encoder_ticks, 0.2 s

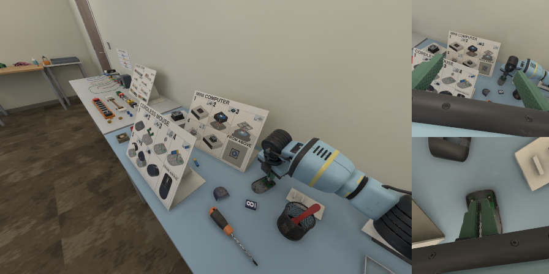R joints 93 25 -73 74 -125 93 100, 619 -208 48, 15 -20 -97, -81 -58 -1, 5. L joints 54 115 39 134 -65 55 41, 317 228 582, 87 -38 -32, -42 -90 -6, 110. Torso joints 427. Base. Camera 190 11 551, 79 10 -60, 13 -99 0
3103,2335,1218,2891,623,3109,3182,5,2664,3354,2486,3577,1308,2677,2515,110,427,0,0,2048

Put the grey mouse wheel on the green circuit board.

3102,2334,1218,2890,622,3107,3181,0,2664,3354,2486,3577,1308,2677,2515,110,427,0,0,2048
